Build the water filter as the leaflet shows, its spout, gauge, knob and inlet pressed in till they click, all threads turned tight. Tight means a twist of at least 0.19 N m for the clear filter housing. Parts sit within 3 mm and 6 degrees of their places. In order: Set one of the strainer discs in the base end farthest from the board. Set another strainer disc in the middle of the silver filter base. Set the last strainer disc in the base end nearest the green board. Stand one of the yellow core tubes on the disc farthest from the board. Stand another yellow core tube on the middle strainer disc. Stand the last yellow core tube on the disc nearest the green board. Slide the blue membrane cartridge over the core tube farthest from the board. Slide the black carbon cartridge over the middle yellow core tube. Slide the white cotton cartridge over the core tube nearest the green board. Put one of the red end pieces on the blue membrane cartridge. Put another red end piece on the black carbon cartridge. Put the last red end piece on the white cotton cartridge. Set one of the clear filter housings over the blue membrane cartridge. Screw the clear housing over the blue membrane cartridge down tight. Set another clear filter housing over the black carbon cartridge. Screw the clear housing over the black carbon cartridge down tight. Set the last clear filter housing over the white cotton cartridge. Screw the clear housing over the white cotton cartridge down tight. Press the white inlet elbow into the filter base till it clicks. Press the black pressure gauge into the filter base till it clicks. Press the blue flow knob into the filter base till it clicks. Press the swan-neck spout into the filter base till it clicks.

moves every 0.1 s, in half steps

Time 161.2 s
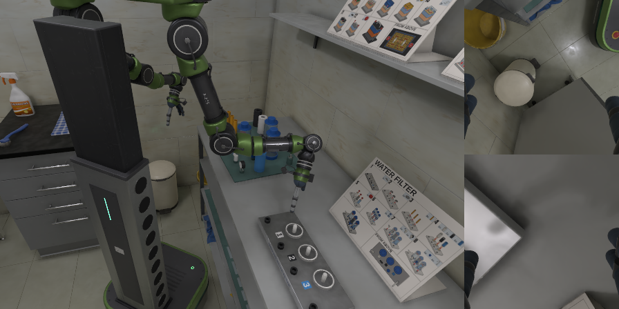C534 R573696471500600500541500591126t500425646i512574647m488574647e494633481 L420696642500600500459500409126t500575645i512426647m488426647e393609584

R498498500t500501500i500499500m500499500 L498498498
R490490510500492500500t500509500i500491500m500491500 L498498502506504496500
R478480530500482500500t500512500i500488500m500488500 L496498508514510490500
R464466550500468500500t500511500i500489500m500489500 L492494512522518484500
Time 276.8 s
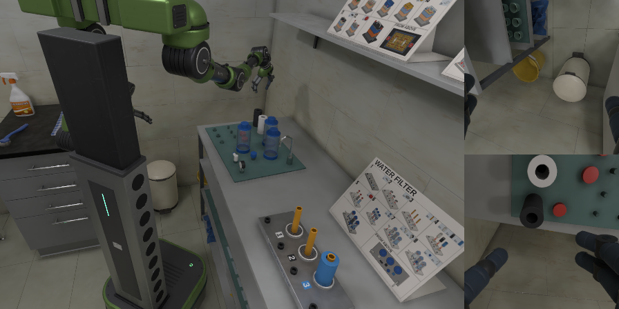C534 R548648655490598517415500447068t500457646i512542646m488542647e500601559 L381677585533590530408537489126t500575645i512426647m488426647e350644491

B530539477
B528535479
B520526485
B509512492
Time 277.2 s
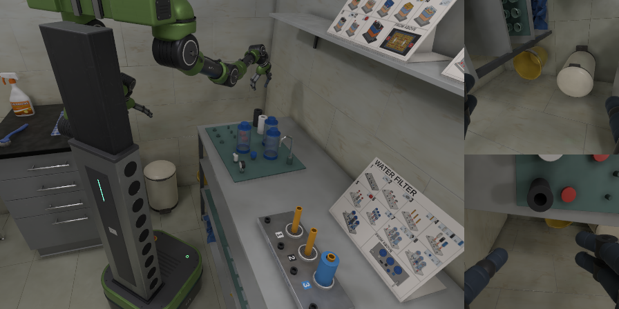C534 R547649666491598517413500451068t500457646i512542646m488542647e496602570 L377679604535590526408538493126t500575645i512426647m488426647e342644511

R508494478
hold
hold
hold
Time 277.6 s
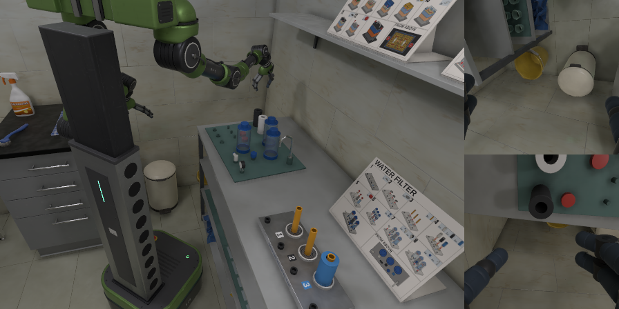C534 R550648661490598518412500452068t500457646i512542646m488542647e496603569 L378677601534590528407537494126t500575645i512426647m488426647e342643511

hold
hold
hold
hold
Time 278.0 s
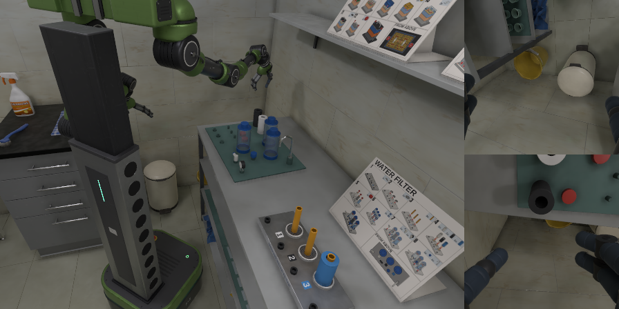C534 R548649664491598517412500452068t500457646i512542646m488542647e496602570 L378678604535590527408538494126t500575645i512426647m488426647e342644512

hold
hold
hold
hold
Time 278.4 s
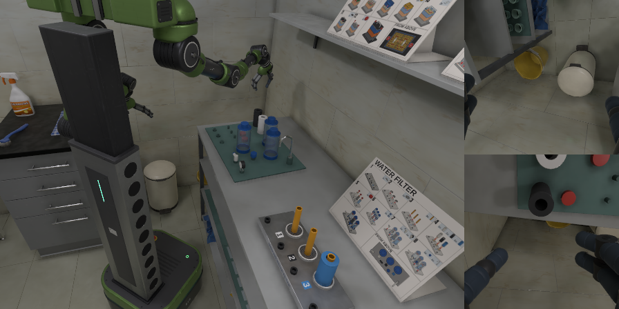C534 R549649663491598518412500452068t500457646i512542646m488542647e496602570 L378678602534590527407537494126t500575645i512426647m488426647e342644512

hold
R498500498 L498502498
R498510496e500510502 L498510496e500514502
R498526496e500526502 L498526496e500530502
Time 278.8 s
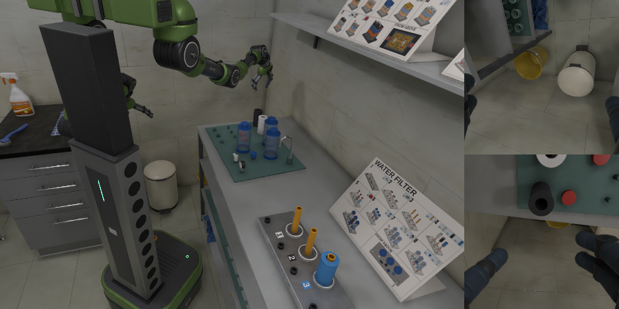C534 R549650663491598518412500452068t500457646i512542646m488542647e496602570 L378679603535590527407537494126t500575645i512426647m488426647e342644511

R498544496e500542502 L500544498e502546504
R498560498e500550502 L500560500e500554502
R500566498e500554500 L500568500e500556500
R500564498e500554500 L498566498e500556500
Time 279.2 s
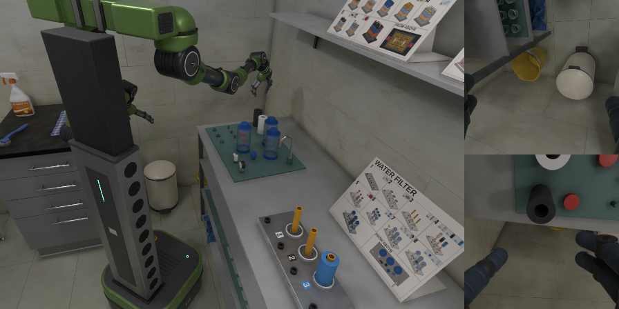C534 R549658663491598518412500452068t500457646i512542646m488542647e496610570 L378687603534590527407537494126t500575645i512426647m488426647e342651511

R500558498e502554502 L498560498e500558500
R498556496e500554502 L498558498e500558502
R498554498e500554502 L498556498e500558504
R498554498e500554502 L500554498e500558504
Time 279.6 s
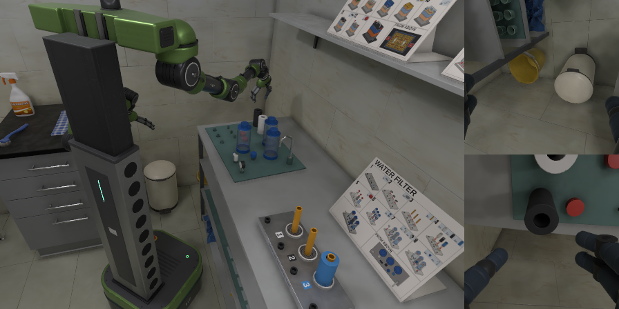C534 R549668663491598518412500452068t500457646i512542646m488542647e496619569 L378698603534590527407537494126t500575645i512426647m488426647e342660511

R498554498e500552502 L500554498e500558504
R498552498e500552502 L500554498e500558504
R498546498e502552502 L498550498e502558504
R498536498e502548502 L498538498e504558506
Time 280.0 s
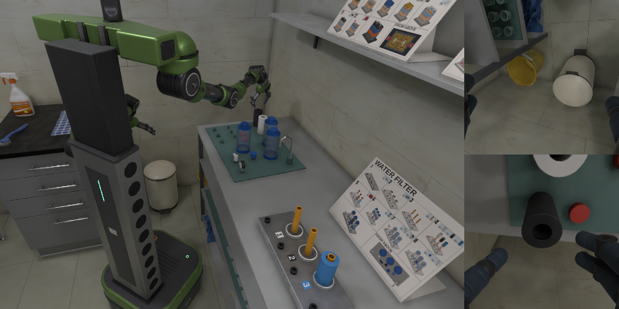C534 R549677663491598518412500452068t500457646i512542646m488542647e496628569 L378706602534590527407537494126t500575645i512426647m488426647e342669511

hold
hold
hold
hold
hold
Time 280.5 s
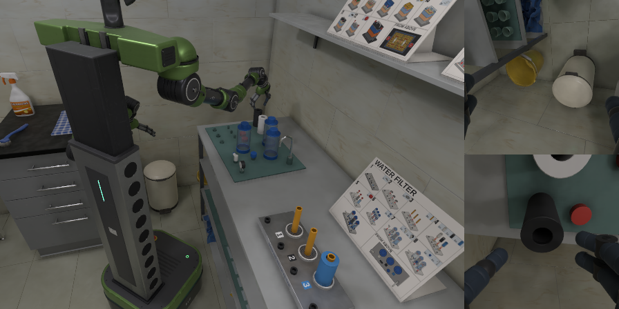C534 R549678663491598518412500452068t500457646i512542646m488542647e496632570 L378708603535590527408537494126t500575645i512426647m488426647e342674512

R498496498
R496494500
R496502500500498500500
R496512500
R498516498
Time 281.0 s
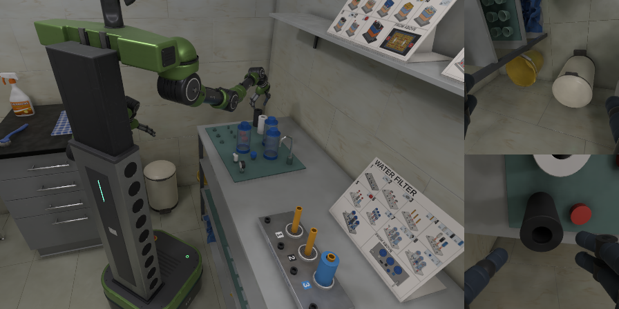C534 R548679664491598518413500451068t500457646i512542646m488542647e496632570 L378708603535590527407537494126t500575645i512426647m488426647e342674512

hold
hold
hold
hold
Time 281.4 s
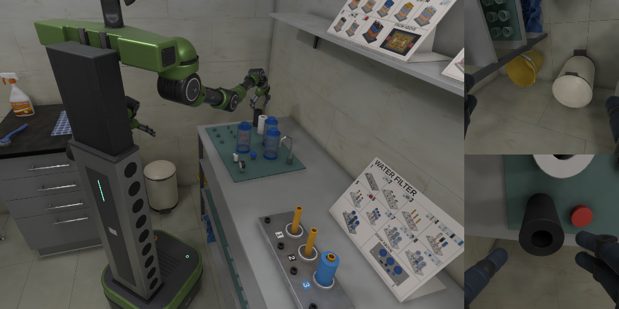C534 R548680664490598517413500451068t500457646i512542646m488542647e496632570 L378708603535590527407537494126t500575645i512426647m488426647e342674512

R498510498
R496522498500502500500
R496534498
R496538498
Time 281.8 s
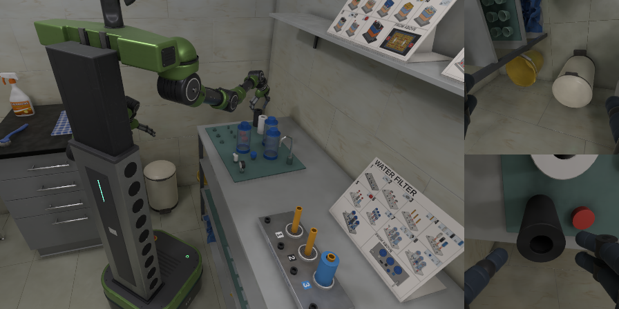C534 R548684664490598517413500452068t500457646i512542646m488542647e496632570 L378708602535590527407537494126t500575645i512426647m488426647e342674512

R498540498500500500500
R498538498
R500532498
R500524498
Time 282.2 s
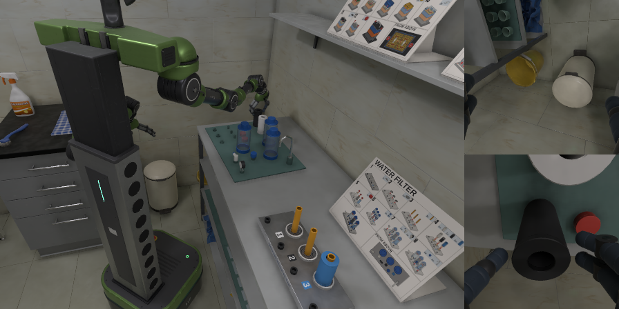C534 R548690664490598517413500451068t500457646i512542646m488542647e496632570 L378708603535590527407537494126t500575645i512426647m488426647e342674512

R500514498
hold
hold
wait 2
Rt500504500i500496500m500496500
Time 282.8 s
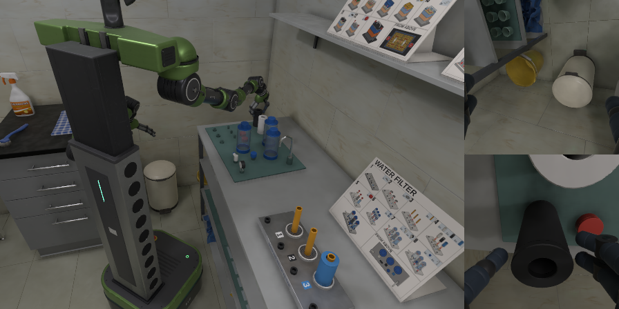C534 R548692664490598517413500451068t500457646i512542646m488542647e496632570 L378708603535590527407537494126t500575645i512426647m488426647e342674512

Rt500512500i500488500m500488500
Ri500488500m500488500
Rt500501500i500499500m500499500
Rt500506498i500496499m500496499
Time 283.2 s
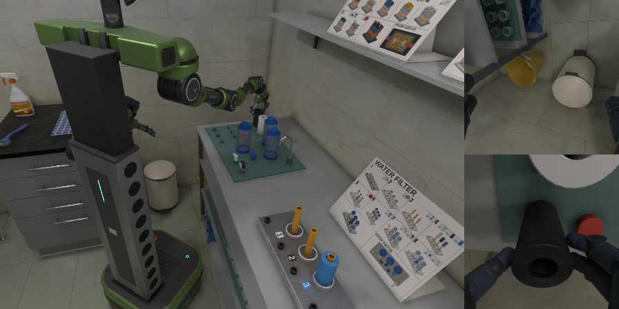C534 R548692664490598517413500451050t500466646i512533647m488532647e496632570 L378708603535590527407537494126t500575645i512426647m488426647e342674512

Rt500512497i500492498m500492498
Rt500519495i500485497m500485497
Rt500516496
Ri500486497
hold
R498490496
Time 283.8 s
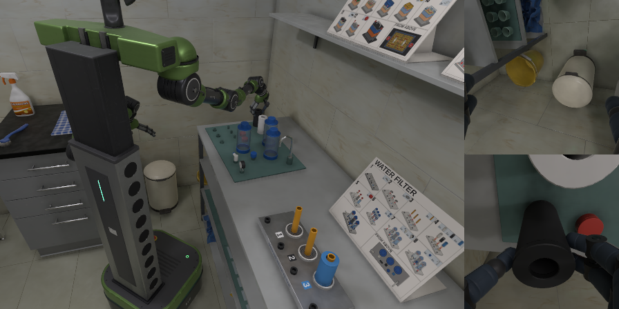C534 R548692664490598517413500451045t500469645i512532646m488531646e496632570 L378708603535590527407537494126t500575645i512426647m488426647e342674512

R500460494500502500500
R502420488
R508378476500504500500
R514348460500506500500
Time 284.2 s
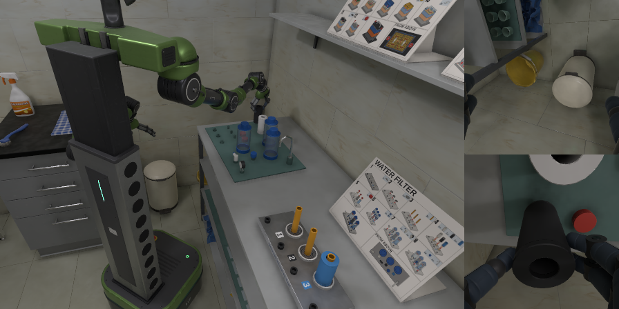C534 R549683662491598517412500452045t500469645i512532646m488531646e496633569 L378708603534590527407537494126t500575645i512426647m488426647e342674512

R524340438500510500500
R534344416500514500500
R546360390498518502500
R554376372498522502500
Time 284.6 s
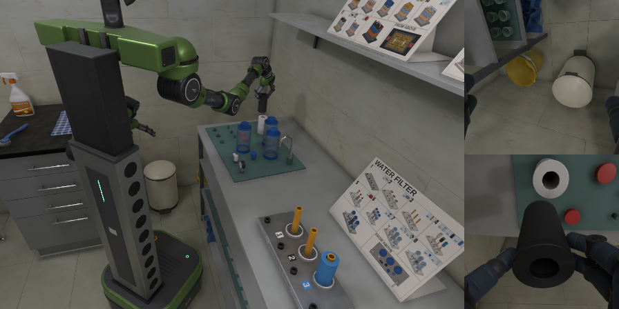C534 R554659652492598519409501458045t500469645i512532646m488531646e499636566 L378708603535590527408537494126t500575645i512426647m488426647e342674512

R560390356498524502500
R562406346498526500500
R565432336498528500500
R567458330498530500500
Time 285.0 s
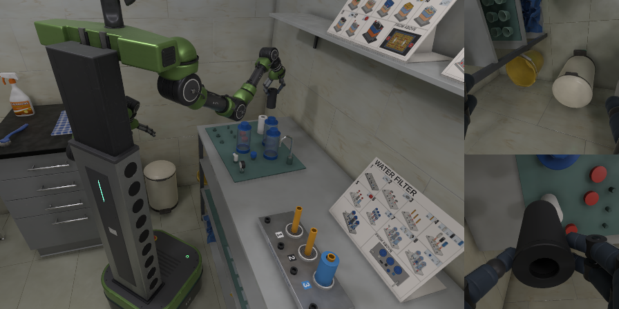C534 R563643629495598519404500471045t500469645i512532646m488531646e505639559 L378708602535590527407537494126t500575645i512426647m488426647e342674512

R567478324498532500500
R565488320498532502500
R561490318500532502500
R559490316500532502500
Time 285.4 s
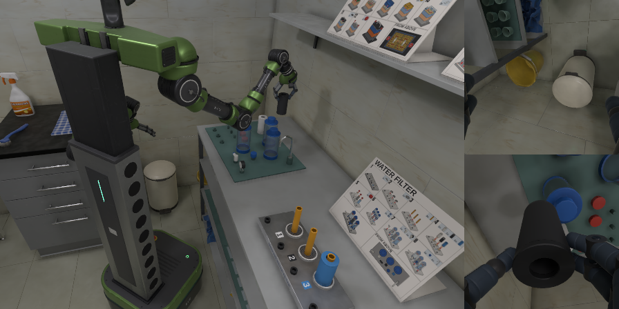C534 R573641605497598520401500486045t500469645i512532646m488531646e511645547 L378708602535590527407537494126t500575645i512426647m488426647e342674512

R553490316498532500500
R549492314498532500500
R543492314498532500500
R539494312498532500500
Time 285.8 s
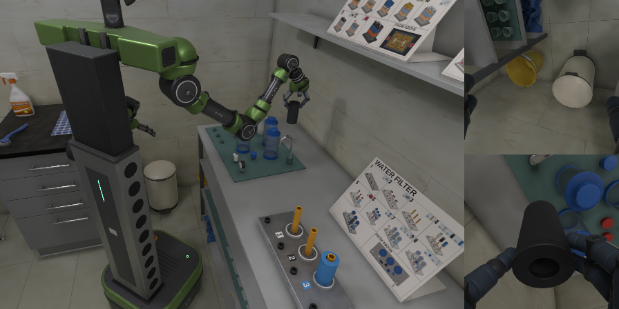C534 R582639577501598520400500503045t500469645i512532646m488531646e516650534 L378708602534590527407537494126t500575645i512426647m488426647e342674512

R533496312498532500500
R527500312498532500500
R521502312498532500500
R515504312500532500500
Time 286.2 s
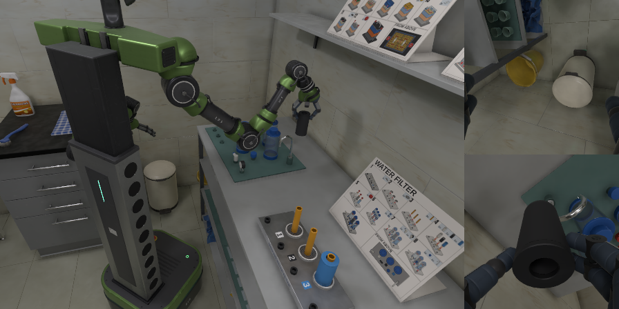C534 R588640544504598520403500522045t500469645i512532646m488531646e520654519 L378708602534590527407537494126t500575645i512426647m488426647e342674512

R509504310500532500500
R503504312500532500500
R497504312498532500500
R493504312498532500500
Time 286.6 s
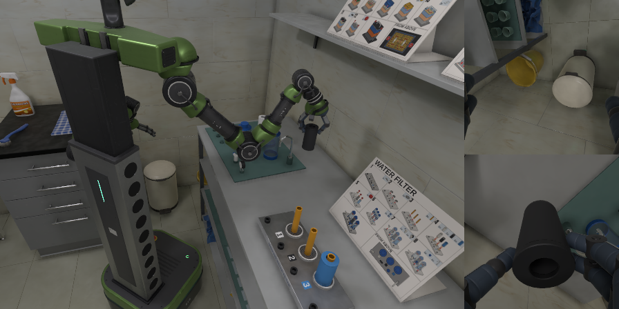C534 R589641514508598519408500539045t500469645i512532646m488531646e520657504 L378708602534590527407537494126t500575645i512426647m488426647e342674512

R487504312498532500500
R483504312498532500500
R477504312498530500500
R473502312498530500500
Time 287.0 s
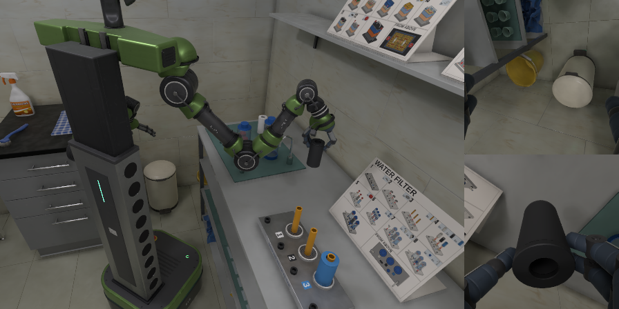C534 R588642485511598517416500554045t500469645i512532646m488531646e519658490 L378708602534590527407537494126t500575645i512426647m488426647e342674512

R469502312500530500500
R465504314500532500500
R463504314500532500500
R459504316498532500500
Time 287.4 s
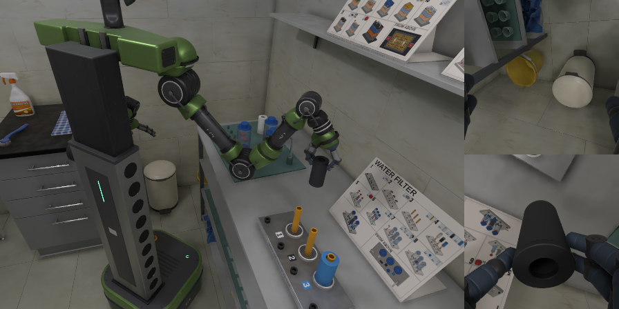C534 R583643455513598515426499567045t500469645i512532646m488531646e516658475 L378708602534590527407537494126t500575645i512426647m488426647e342674512

R457504316498530500500
R457504318498530500500
R459508330498528500500
R462512346498526500500
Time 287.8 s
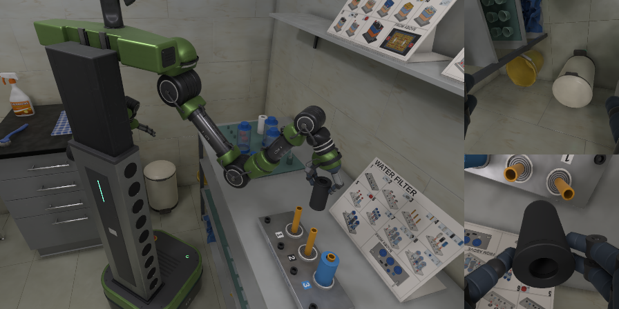C534 R578644430515598513437499577045t500469645i512532646m488531646e512656461 L378708602535590527407537494126t500575645i512426647m488426647e342674512

R470528388498520500500
R480540432
R488536468
R494522490
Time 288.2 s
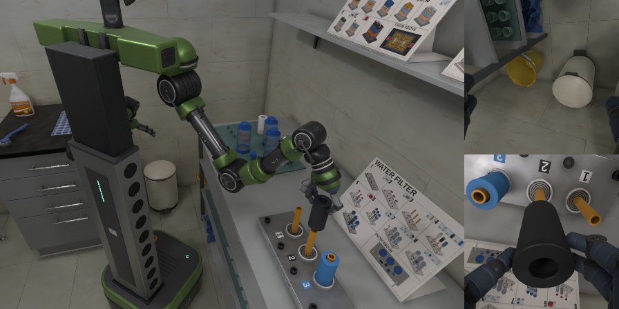C534 R573649412516598511445500583045t500469645i512532646m488531646e507657456 L378708602535590527407537494126t500575645i512426647m488426647e342674512

hold
hold
hold
hold
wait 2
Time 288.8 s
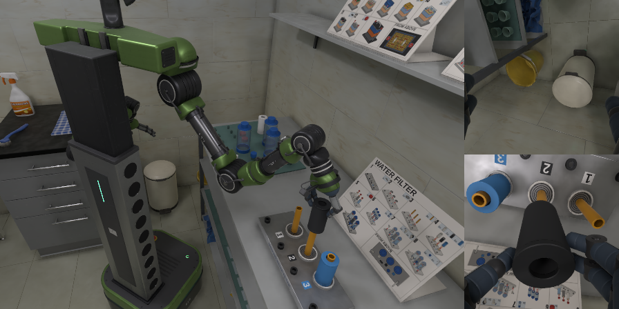C534 R573651411516598511445500584045t500469645i512532646m488531646e507657457 L378708602534590527407537494126t500575645i512426647m488426647e342674512

R498498504
hold
hold
R498496502
R498496502
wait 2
R498502502502500500500
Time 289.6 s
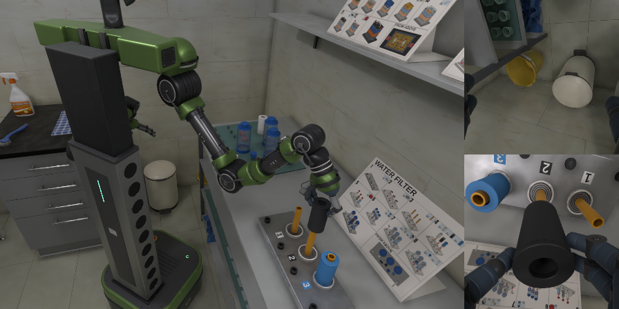C534 R573650412516598511445500584045t500469645i512532646m488531646e507657457 L378708602534590527407537494126t500575645i512426647m488426647e342674512

R496506502
R496512502502500502500
R496516502
R498516502
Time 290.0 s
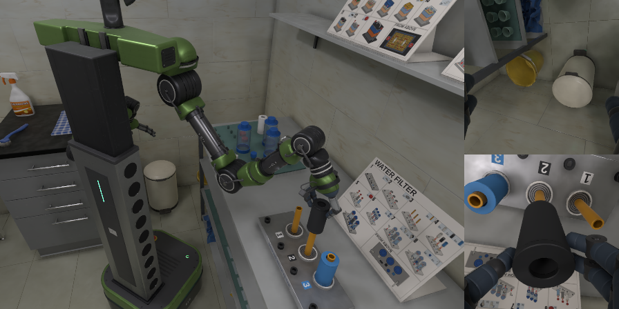C534 R573652412516598512445499584045t500469645i512532646m488531646e506658457 L378708602534590527407537494126t500575645i512426647m488426647e342674512

R498512502
R498508500
R498508500
R498518500
